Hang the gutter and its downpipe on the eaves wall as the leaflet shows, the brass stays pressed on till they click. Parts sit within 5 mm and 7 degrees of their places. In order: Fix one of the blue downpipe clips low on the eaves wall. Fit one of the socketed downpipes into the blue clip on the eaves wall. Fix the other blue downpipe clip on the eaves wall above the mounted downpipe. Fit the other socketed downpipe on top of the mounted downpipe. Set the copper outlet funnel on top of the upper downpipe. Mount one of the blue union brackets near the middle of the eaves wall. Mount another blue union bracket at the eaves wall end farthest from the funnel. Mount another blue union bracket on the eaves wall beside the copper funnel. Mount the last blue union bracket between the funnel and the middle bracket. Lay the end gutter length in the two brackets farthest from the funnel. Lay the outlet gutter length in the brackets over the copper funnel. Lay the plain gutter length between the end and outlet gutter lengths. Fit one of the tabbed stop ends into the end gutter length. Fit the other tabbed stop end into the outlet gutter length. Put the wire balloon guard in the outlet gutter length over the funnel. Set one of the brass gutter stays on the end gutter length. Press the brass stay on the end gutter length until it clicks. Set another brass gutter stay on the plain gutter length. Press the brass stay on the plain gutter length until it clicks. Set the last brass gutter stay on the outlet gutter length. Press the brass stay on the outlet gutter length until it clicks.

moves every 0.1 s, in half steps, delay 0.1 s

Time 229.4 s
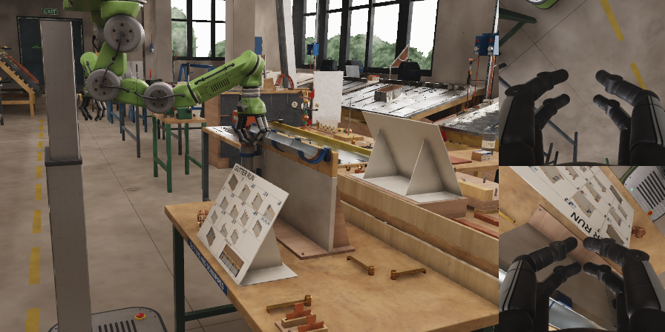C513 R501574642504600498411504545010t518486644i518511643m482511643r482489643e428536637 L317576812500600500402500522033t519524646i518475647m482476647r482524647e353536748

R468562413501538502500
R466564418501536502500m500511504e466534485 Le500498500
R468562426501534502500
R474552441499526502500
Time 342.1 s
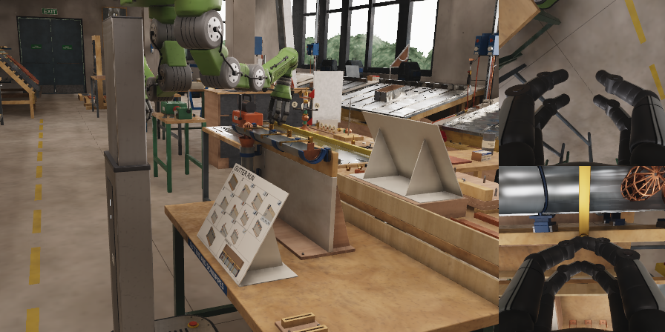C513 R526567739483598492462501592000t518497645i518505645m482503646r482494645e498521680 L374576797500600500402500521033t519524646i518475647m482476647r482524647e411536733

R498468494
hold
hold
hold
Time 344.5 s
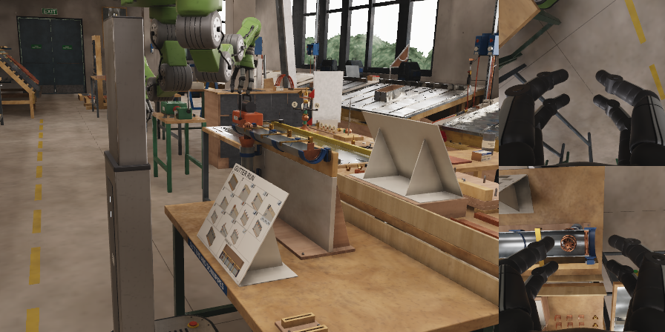C513 R489538757484598492462501593066t518459647i518541647m482541646r482459647e480496689 L375576797500600500402500521033t519524646i518475647m482476647r482524647e411536733

hold
hold
hold
hold
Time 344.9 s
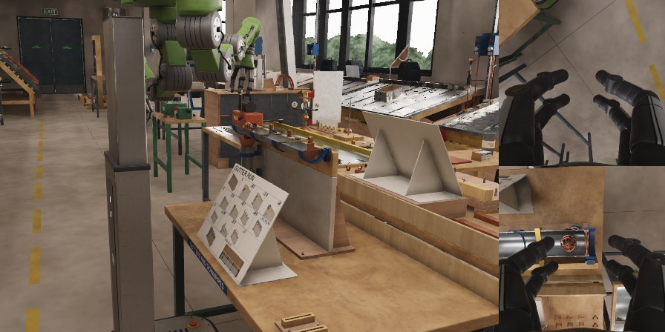C513 R489538757484598492462501593066t518459647i518541647m482541646r482459647e480496689 L374576797500600500402500521033t519524646i518475647m482476647r482524647e411536733

hold
hold
hold
hold
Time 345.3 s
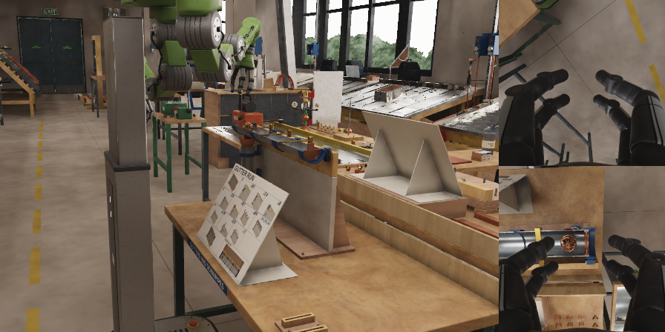C513 R489538757484598492462501593066t518459647i518541647m482541646r482459647e480496689 L375576797500600500402500521033t519524646i518475647m482476647r482524647e411536733

done
